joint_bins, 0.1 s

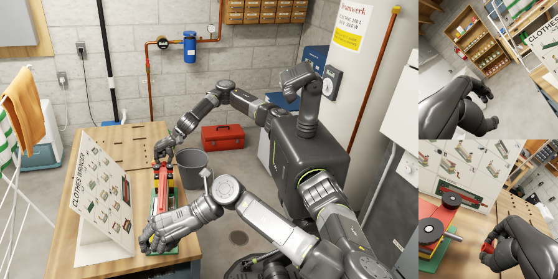R joints 101 61 -100 116 56 -67 76, 509 -250 83, 1 8 -100, 99 -17 0, 8, tips 15 30 124, 15 61 125, 7 45 63, -10 42 56, -22 42 51. L joints 144 71 -119 124 61 -70 67, 497 328 273, 33 7 -94, -92 -18 -34, 34, tips 15 -22 124, 24 -71 125, 6 -71 125, -10 -40 66, -21 -39 59. Torso joints 237. Base. Camera 443 807 881, -10 -84 -54, -99 10 3

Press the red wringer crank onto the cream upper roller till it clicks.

129 125 129 128 131 129 122 0 128 128 128 128 128 128 128 128 128 128 129 127 128 128 128 128 128 128 128 128 128 128 90 128 128 128 128 128 128 128 128 128 128 128 128 128 128 128 128 128 128 128
